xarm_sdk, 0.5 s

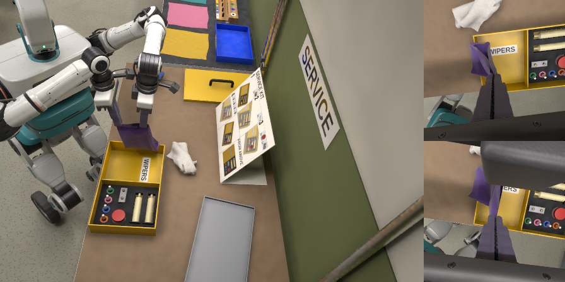R 409 33 247, 11 11 -99, 67 -74 0, 2. L 472 92 248, -7 -6 -100, 67 -74 0, 2. Base. Camera 1078 -420 1131, -34 54 -77, 75 65 13
right.set_servo_cartesian([409.0, 32.8, 247.5, -179.9, -8.9, 42.4])
right.set_gripper_position(11)
left.set_servo_cartesian([472.3, 91.6, 248.1, -179.8, 5.4, 42.4])
left.set_gripper_position(15)
base.move(0.0, 0.0, 0.0)

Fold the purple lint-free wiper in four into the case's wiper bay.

right.set_servo_cartesian([428.1, 10.3, 222.0, -179.9, -8.7, 42.4])
right.set_gripper_position(0)
left.set_servo_cartesian([492.3, 68.9, 223.7, -179.9, 5.2, 42.4])
left.set_gripper_position(0)
